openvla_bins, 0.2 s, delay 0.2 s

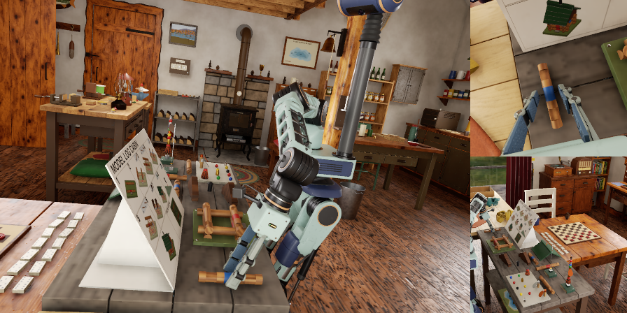R -4 261 747, -49 85 16, -12 -25 96, 49. Base. Camera 457, 14 -96 -23

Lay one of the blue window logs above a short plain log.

128 128 128 128 128 128 91 128 128 128
